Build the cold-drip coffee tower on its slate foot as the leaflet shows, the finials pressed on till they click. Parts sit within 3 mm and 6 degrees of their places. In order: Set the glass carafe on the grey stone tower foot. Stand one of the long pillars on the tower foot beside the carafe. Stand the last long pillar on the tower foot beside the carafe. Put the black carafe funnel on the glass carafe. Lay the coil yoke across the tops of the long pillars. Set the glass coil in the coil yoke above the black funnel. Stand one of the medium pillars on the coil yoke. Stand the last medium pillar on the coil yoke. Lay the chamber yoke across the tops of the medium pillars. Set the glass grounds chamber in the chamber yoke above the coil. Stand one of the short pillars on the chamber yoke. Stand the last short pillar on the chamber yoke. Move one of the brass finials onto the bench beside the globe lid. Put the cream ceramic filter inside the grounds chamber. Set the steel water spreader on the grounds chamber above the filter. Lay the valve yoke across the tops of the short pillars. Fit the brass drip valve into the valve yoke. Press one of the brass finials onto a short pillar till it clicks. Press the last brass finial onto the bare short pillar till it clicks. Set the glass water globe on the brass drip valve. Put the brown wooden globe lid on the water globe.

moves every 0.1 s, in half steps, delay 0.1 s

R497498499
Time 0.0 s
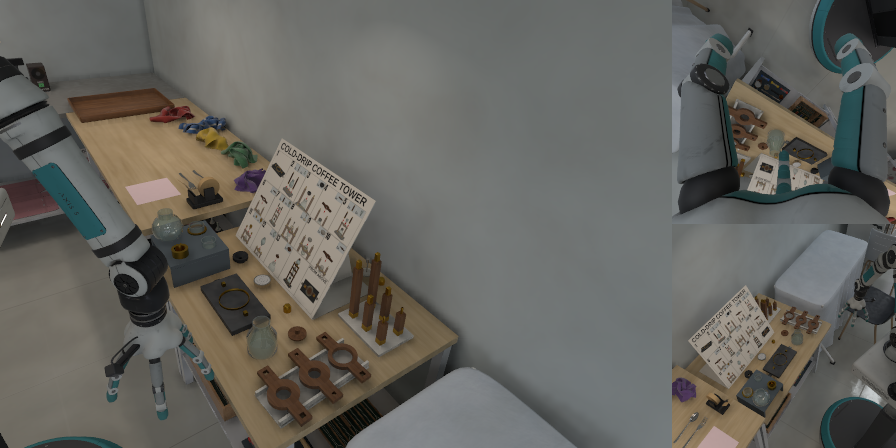C532 R426681395500600500468500595158t500410647i585472647m553573647r447573647l415472647e372532405

R501502506t500504500i496501500m498497500r502497500l504501500
R505506517t500507500i493502500m496494500r504494500l507502500
R516514537t500510500i491503500m494492500r506492500l509503500
R527524558t500510500i490503500m494491500r506491500l510503500
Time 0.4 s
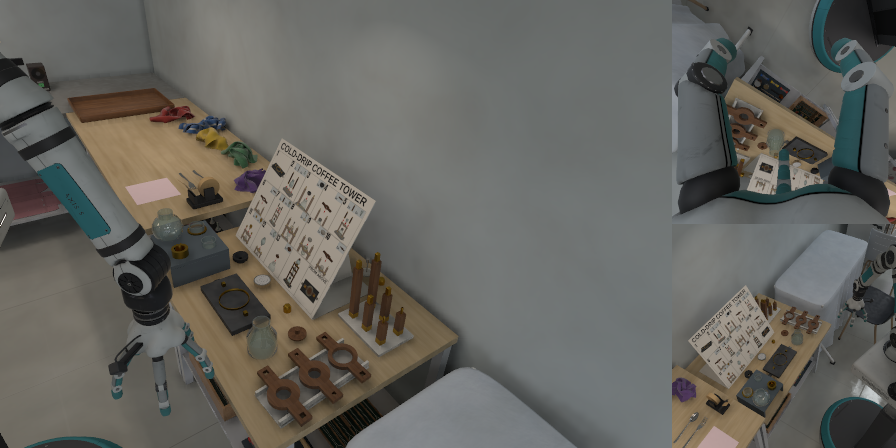C532 R427682398500600500468500595153t500415647i580474647m550568647r450568647l420474647e373533405

R535532577500498500500t500509500i490503500m494491500r506491500l510503500
R538536588t500506500i490504500m494491500r506491500l510504500
R539538592t500505500i490504500m493491500r507491500l510504500
R539540592502498499500t500505500i490504500m493491500r507491500l510504500
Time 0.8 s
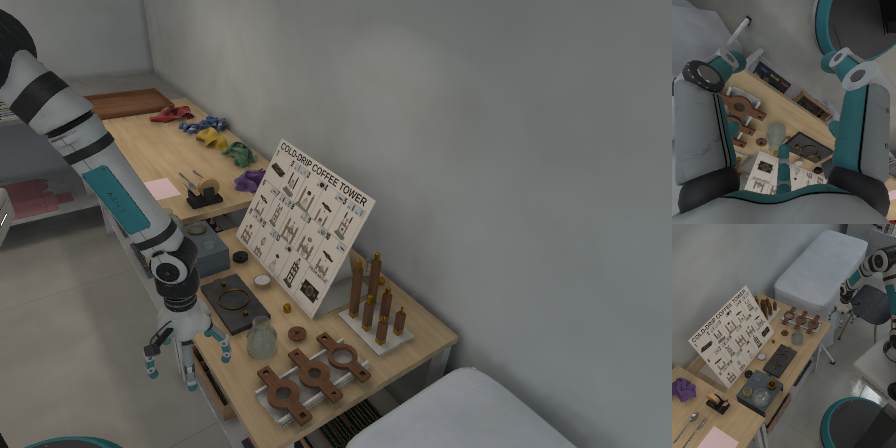C532 R435689415499600499467500594129t500426647i568478647m542558647r458558647l432478647e380539413

R541540591t500507500i490503500m493491500r507491500l510503500
R541538591501498497500t500508500i489503500m493491500r507491500l511503500
R541538591501498497500t500508500i489503500m493491500r507491500l511503500
R541538591502496499500t500508500i489503500m493491500r507491500l511503500
